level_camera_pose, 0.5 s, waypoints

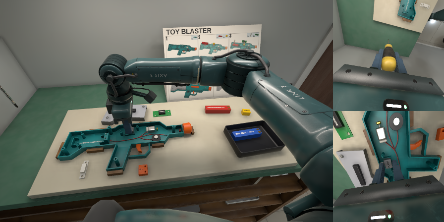R -126 403 354, 0 100 0, 12 0 -99, 23. L -443 159 353, 0 100 1, 12 1 -99, 29. Base. Head -19 43. Camera 459, 0 68 73, 100 0 0
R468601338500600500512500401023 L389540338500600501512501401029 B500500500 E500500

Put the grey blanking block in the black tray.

R468603338499600499512499401000 L389540338500600501512500401000
